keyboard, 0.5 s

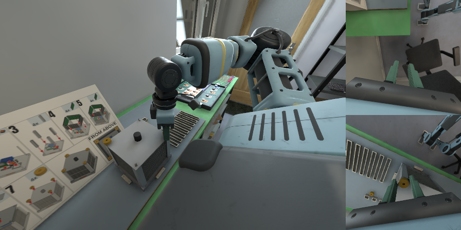R -23 305 285, 0 100 0, 6 0 -100, 33. L -395 193 -276, 0 100 0, 65 0 -76, 26. Base. Head -55 38. Camera 1277, 0 62 79, 100 0 0

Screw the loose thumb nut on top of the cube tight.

R> q41 x33
